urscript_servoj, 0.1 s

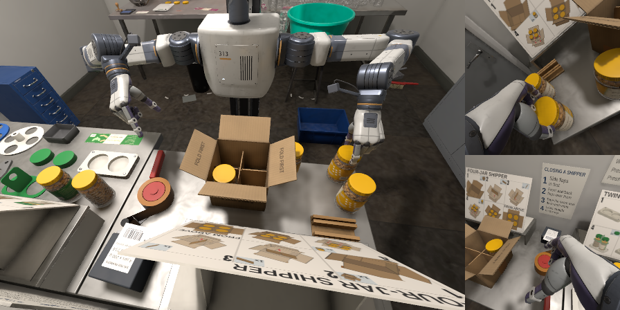R joints 79 77 -53 130 -93 67 -114, 462 -214 249, 5 50 -86, 100 -2 4, 72, tips 15 -13 123, 16 106 124, 6 44 74, -10 40 67, -21 39 60. L joints 90 99 -82 133 74 -65 37, 416 391 128, 0 1 -100, -100 0 0, 41, tips 15 -8 124, 15 -85 125, 6 -44 67, -10 -41 60, -21 -40 55. Torso joints 546. Base. Camera 883 122 635, -63 -14 -76, -16 99 -5
servoj([1.3861, 1.3441, -0.9283, 2.2621, -1.6299, 1.1684, -1.9859]) # right
rq_move(63) # right
set_thumb([0.015, -0.013, 0.123]) # right
set_index([0.016, 0.106, 0.124]) # right
set_middle([0.006, 0.044, 0.074]) # right
set_ring([-0.010, 0.040, 0.067]) # right
set_little([-0.021, 0.039, 0.060]) # right
servoj([1.5682, 1.7330, -1.4320, 2.3134, 1.2834, -1.1396, 0.6480]) # left
rq_move(145) # left
set_thumb([0.015, -0.008, 0.124]) # left
set_index([0.015, -0.085, 0.125]) # left
set_middle([0.006, -0.044, 0.067]) # left
set_ring([-0.010, -0.041, 0.060]) # left
set_little([-0.021, -0.040, 0.055]) # left
set_torso([0.546])
set_base([0.000, 0.000, 0.0000])

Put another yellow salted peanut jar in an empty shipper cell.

servoj([1.3857, 1.3472, -0.9276, 2.2629, -1.6279, 1.1669, -1.9874]) # right
set_thumb([0.015, -0.012, 0.123]) # right
set_ring([-0.010, 0.040, 0.066]) # right
servoj([1.6025, 1.7179, -1.3648, 2.3012, 1.3530, -1.2183, 0.6282]) # left
rq_move(184) # left
set_thumb([0.016, -0.026, 0.123]) # left
set_index([0.016, -0.067, 0.124]) # left
set_middle([0.006, -0.044, 0.066]) # left
set_ring([-0.010, -0.042, 0.059]) # left
set_little([-0.021, -0.041, 0.053]) # left
